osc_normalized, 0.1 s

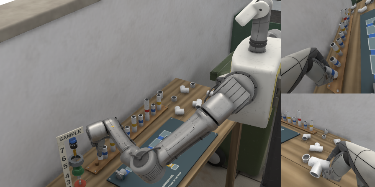R 305 -534 73, 4 34 -94, 99 -10 0, 17, tips 14 25 134, 17 69 135, 7 47 75, -11 44 66. L 674 250 103, 5 3 -100, -60 80 0, 11, tips 15 -30 134, 17 -68 135, 7 -47 76, -11 -44 68. Base. Camera -135 1336 1245, 40 -75 -52, -89 -45 -4

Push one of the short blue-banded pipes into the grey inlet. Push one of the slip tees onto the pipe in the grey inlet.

[0.102, 0.099, 0.016, 0.000, 0.000, 0.000, 0.95, 0.000, 0.000, 0.000, 0.000, 0.000, 0.000, 0.000, 0.001, -0.011, 0.000, 0.006, -0.007, -0.087, -0.032, 0.006, -0.016, 0.026, 0.106, 1.00, 0.000, -0.001, -0.007, 0.000, 0.000, 0.000, 0.000, 0.000, 0.000, 0.000, 0.000, 0.000, 0.000, 0.000, 0.000]
